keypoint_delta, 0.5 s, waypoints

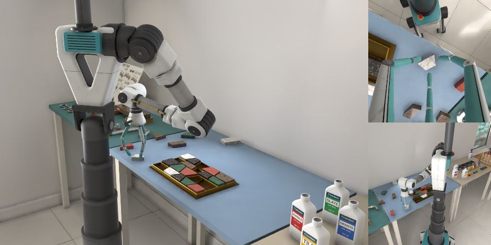R -215 721 1720, -1 100 0, -52 0 85, 55, tips 0 -33 200, 30 17 200, -30 17 200. Base. Camera 752, 0 31 95, 100 0 0

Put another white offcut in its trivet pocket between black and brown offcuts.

R500511500490499517511499482t500512500i491495500m509495500 B500500500
